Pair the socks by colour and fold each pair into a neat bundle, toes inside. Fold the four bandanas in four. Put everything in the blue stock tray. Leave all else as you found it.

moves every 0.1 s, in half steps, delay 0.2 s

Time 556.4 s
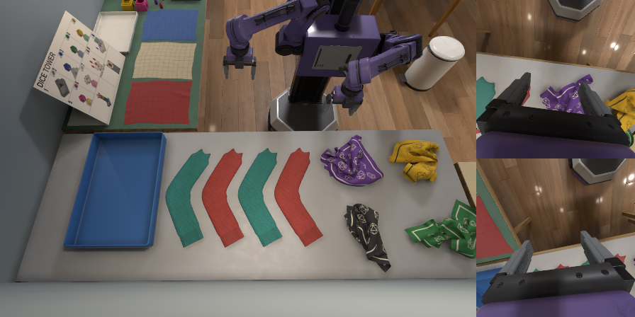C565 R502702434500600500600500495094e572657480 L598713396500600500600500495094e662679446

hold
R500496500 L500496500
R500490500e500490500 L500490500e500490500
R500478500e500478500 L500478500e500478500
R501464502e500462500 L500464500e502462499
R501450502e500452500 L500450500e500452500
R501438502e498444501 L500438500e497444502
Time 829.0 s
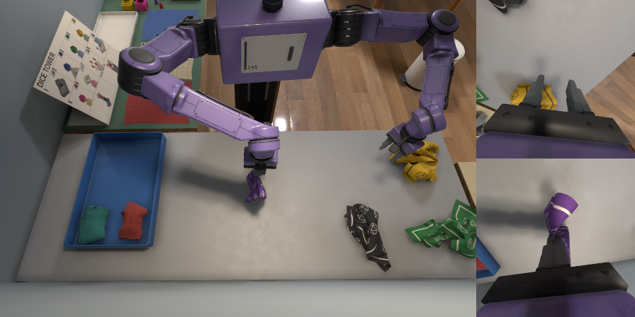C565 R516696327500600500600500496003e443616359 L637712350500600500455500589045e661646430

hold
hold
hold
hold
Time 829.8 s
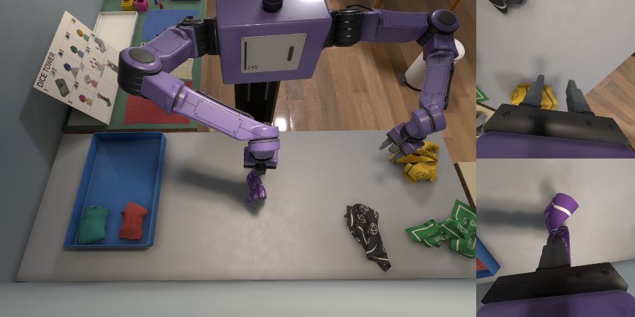C565 R516696327500600500600500496003e443616359 L637712350500600500455500589045e661646430

hold
hold
hold
hold
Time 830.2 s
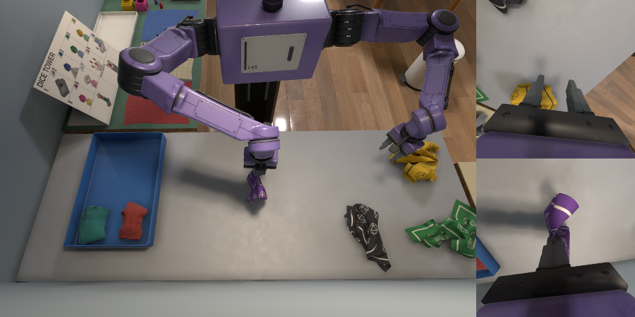C565 R516696327500600500600500496003e443616359 L637712350500600500455500589045e661646430

hold
hold
hold
hold
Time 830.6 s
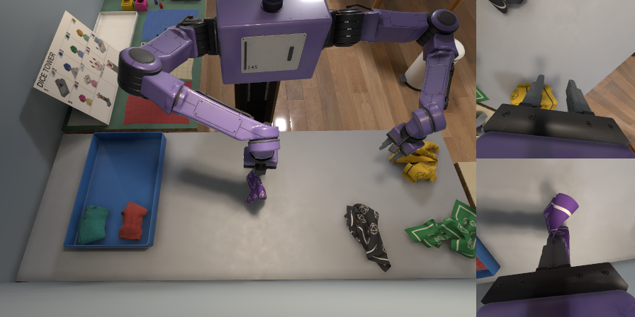C565 R516696327500600500600500496003e443616359 L637712350500600500455500589045e661646430

Re496508498
Re492528491
Re481552486
R500500500e477568484
Re477576484
R497498499e478574489
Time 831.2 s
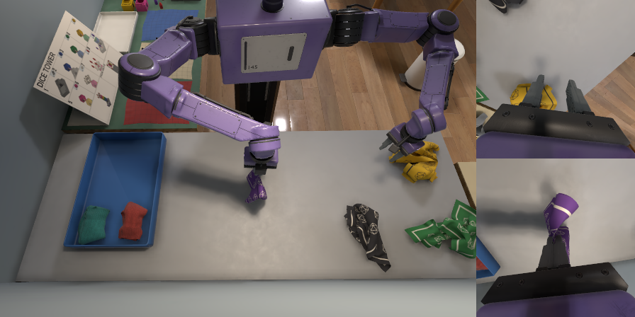C565 R517696327500600500600500496003e441622357 L637712350500600500455500589045e661646430

R487492502e476550497
R475482505e471522508
R457468508
R443456513
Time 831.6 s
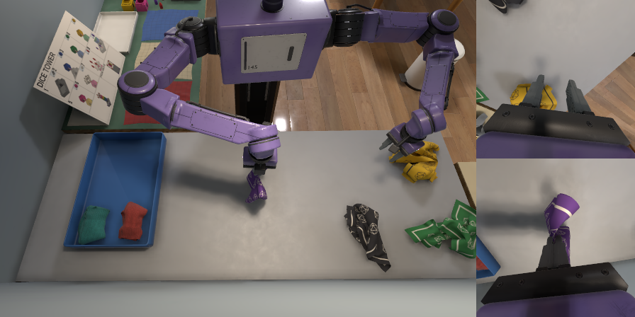C565 R515695327500600500600500496003e437632356 L637712350500600500455500589045e661646430

R430448515500498500500
R422446518e433482544
R418448518e429490549
R415454518
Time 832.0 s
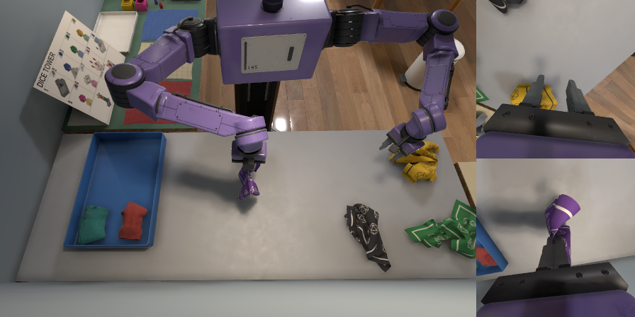C565 R505687329500600499600500496003e428629362 L637712350500600500455500589045e661646430

R413462519
R412472520503498501500
R412482520
R410492518
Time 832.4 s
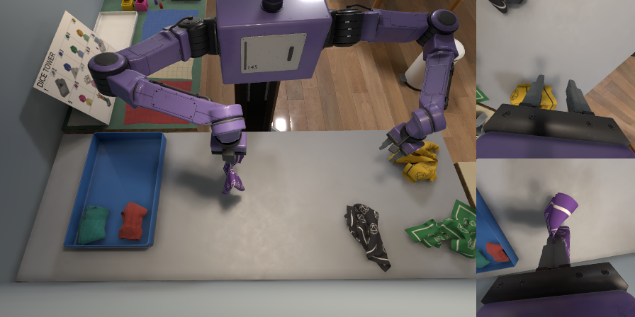C565 R491680332500600499600500497003e416628371 L637712350500600500455500589045e661646430

R409498519e441528563
R407500521501498502500
R406500522500498500500
R404500520
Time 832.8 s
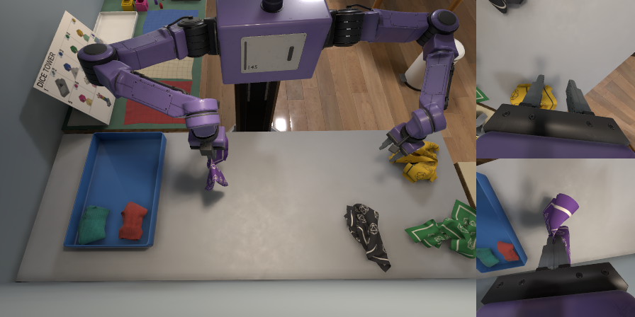C565 R476679335501600500600499497003e406631381 L637712350500600500455500589045e661646430

R403500521502498499500
R403500521502498499500
R403500521501496497500
R403500521
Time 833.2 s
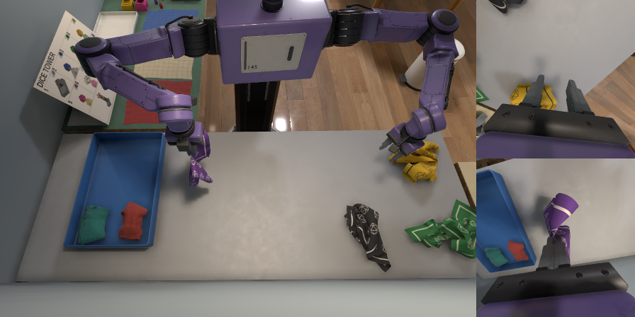C565 R461679338502600499600498499003e398636394 L637712350500600500455500589045e661646430

R403500521501498497500
R403500521
R404502520502498496500
R405502517
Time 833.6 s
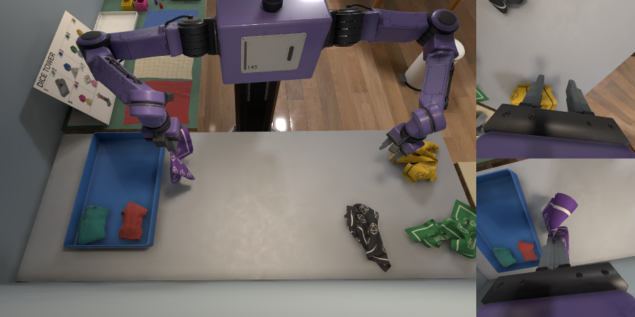C565 R445679342503600499600497500003e394642408 L637712350500600500455500589045e661646430

R405502517
R405504517501500497500
R402510517
R402518517501500497500
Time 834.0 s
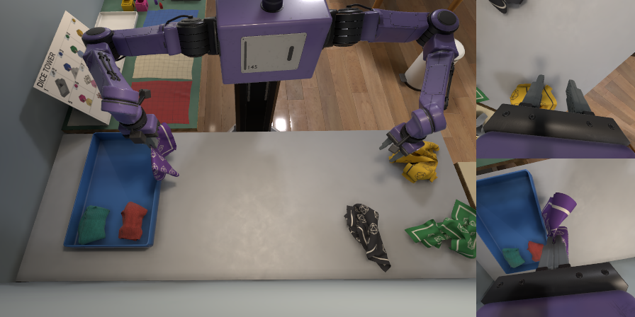C565 R430679345505600500600495501003e393647418 L637712350500600500455500589045e661646430

R402528517501500497500
R405534514502500496500
R411538513501500494500
R418542511
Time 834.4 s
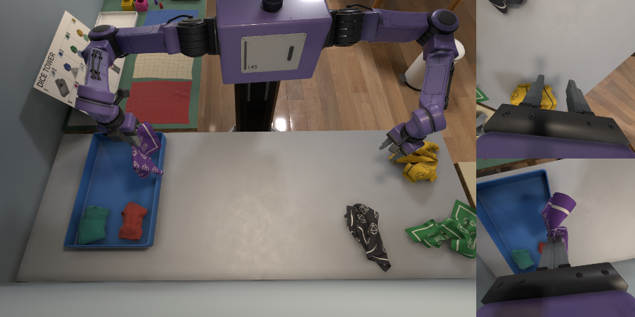C565 R414683347508600500600492501003e393652426 L637712350500600500455500589045e661646430

R430552507499500496500
R437560504499500496500
R448572502500500493500
R451582500500500490500
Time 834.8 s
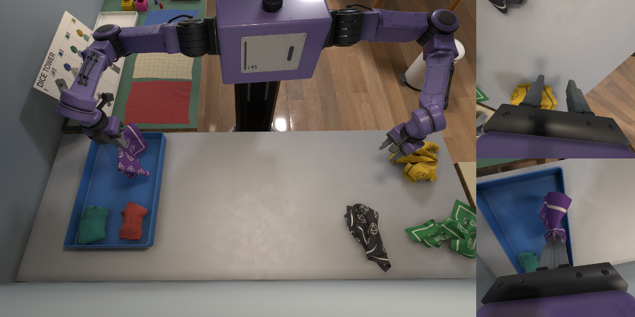C565 R402691349511599500599489501003e394655430 L637712350500600500455500589045e661646430

R451584500500500490500
R446580499499500488500
R438570499498500487500
R431562499499500484500
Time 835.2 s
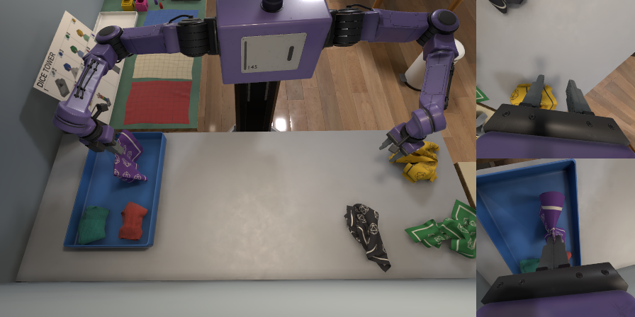C565 R393704349517599501599483501003e394658431 L637712350500600500455500589045e661646430

R428558499499502484500
R428558499500502483500
R433562498499500481500
R437566497500500478500
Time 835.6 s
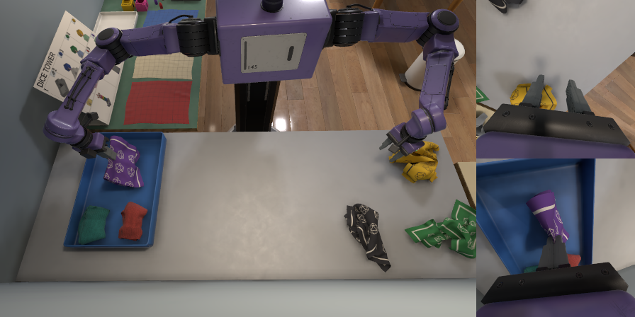C565 R382715348526596500596474500003e394657428 L637712350500600500455500589045e661646430

R443572498500500478500
R450574498499500481500
R454572500499500484500
R458568502498502487500
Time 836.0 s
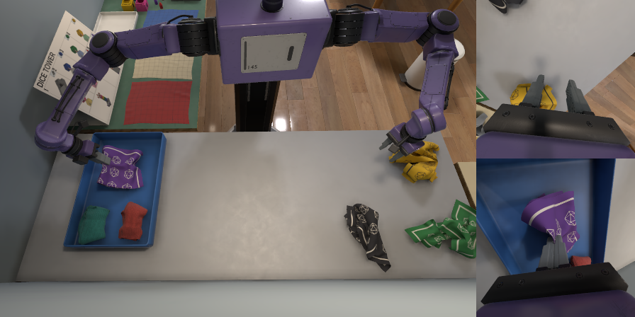C565 R373726348539592501592461501003e393652417 L637712350500600500455500589045e661646430

R464558498
R474548494498502497500
R487532492
R495518496499500498500
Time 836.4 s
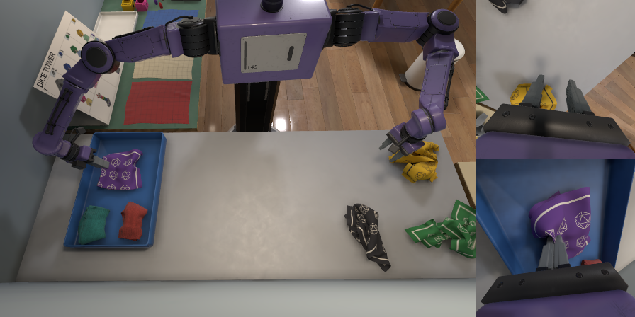C565 R367736349545589501589455500003e396646399 L637712350500600500455500589045e661646430

hold
hold
R500500500
hold
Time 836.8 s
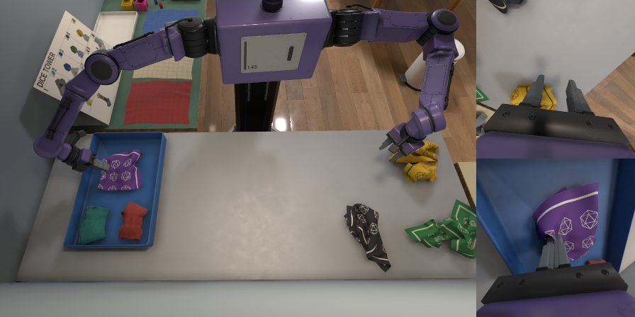C565 R367739348545589500589455501003e398648395 L637712350500600500455500589045e661646430

hold
R498502501500500500506
R497504499500500500515
R496506501
R496506501500500500509
R496506501
